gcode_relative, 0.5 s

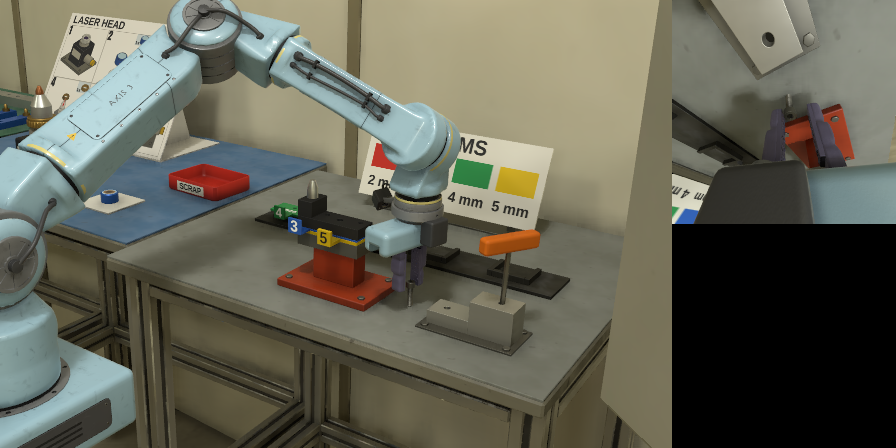R 487 -339 44, 1 0 -100, -97 25 -1, 24. Base. Camera -461 -858 522, 77 53 -35, 57 -82 2

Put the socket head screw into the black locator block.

G91 G1 X-0.2 Y0.0 Z-0.5 A0.0 B0.0 C0.0 S0.0
